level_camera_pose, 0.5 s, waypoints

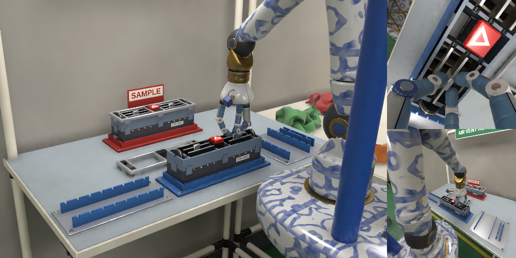R 123 457 1144, -2 100 -2, -63 0 78, 13, tips 0 -14 148, 12 7 147, -12 8 146. Base. Camera 563, 1 37 93, 100 -2 0
R531614536498600498437500578013t500500500i500500500m500500500 B500500500

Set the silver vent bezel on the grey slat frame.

R531614536498600498437500578019t500497499i502501500m497502500
